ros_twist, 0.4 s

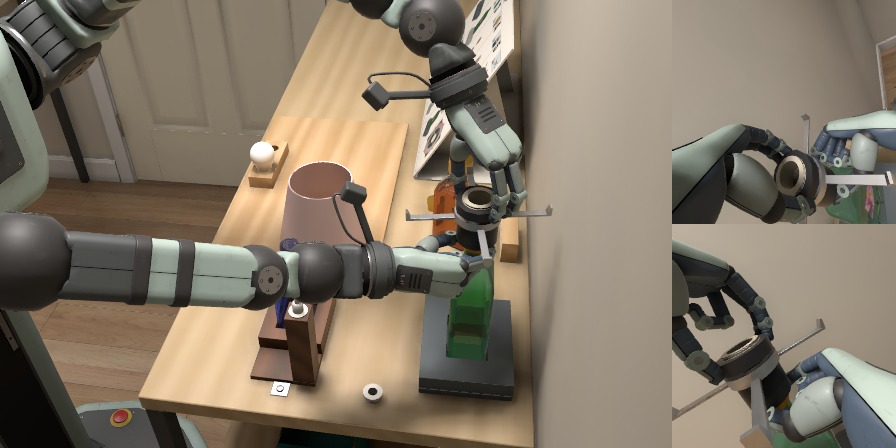R 662 243 987, 25 95 -20, 97 -26 -1, 14, tips 13 21 104, 13 58 105, 5 38 53, -8 36 47. L 663 245 1052, 1 0 -100, -91 41 -1, 46, tips 11 -9 105, 20 -68 105, 5 -68 105, -8 -33 49. Base. Camera 829 -372 1545, -38 67 -64, 89 46 -5

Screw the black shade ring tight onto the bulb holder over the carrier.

right_twist: {linear: {x: 0.001, y: 0.000, z: 0.000}, angular: {x: 0.00, y: 0.00, z: 0.00}}
right_gripper: {position: 0.000}
right_thumb: {thumb_x: 0.000, thumb_y: 0.000, thumb_z: 0.000}
right_index: {index_x: 0.000, index_y: 0.000, index_z: 0.000}
right_middle: {middle_x: 0.000, middle_y: 0.000, middle_z: 0.000}
right_ring: {ring_x: 0.000, ring_y: 0.000, ring_z: 0.000}
left_twist: {linear: {x: 0.001, y: 0.000, z: -0.001}, angular: {x: 0.02, y: 0.00, z: -1.42}}
left_gripper: {position: 0.031}
left_thumb: {thumb_x: 0.003, thumb_y: 0.001, thumb_z: 0.000}
left_index: {index_x: 0.000, index_y: 0.000, index_z: 0.000}
left_middle: {middle_x: 0.000, middle_y: 0.000, middle_z: 0.000}
left_ring: {ring_x: 0.000, ring_y: -0.003, ring_z: -0.004}
cmd_vel: {linear: {x: 0.000, y: 0.000}, angular: {z: 0.000}}
